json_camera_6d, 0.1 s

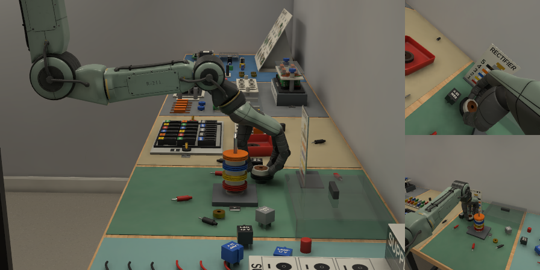R 138 71 1405, 1 96 29, 100 -3 8, 33, tips 20 30 148, 27 82 150, 5 83 150, -16 77 146. Camera 515, 0 -96 -29
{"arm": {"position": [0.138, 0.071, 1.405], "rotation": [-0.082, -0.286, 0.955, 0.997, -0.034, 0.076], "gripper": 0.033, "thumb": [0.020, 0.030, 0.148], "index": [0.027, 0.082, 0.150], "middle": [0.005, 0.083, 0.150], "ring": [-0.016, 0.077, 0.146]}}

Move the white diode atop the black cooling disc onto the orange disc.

{"arm": {"position": [0.139, 0.066, 1.403], "rotation": [-0.082, -0.286, 0.955, 0.997, -0.034, 0.076], "gripper": 0.018, "thumb": [0.021, 0.048, 0.144], "index": [0.027, 0.072, 0.147], "middle": [0.006, 0.076, 0.148], "ring": [-0.016, 0.076, 0.146]}}
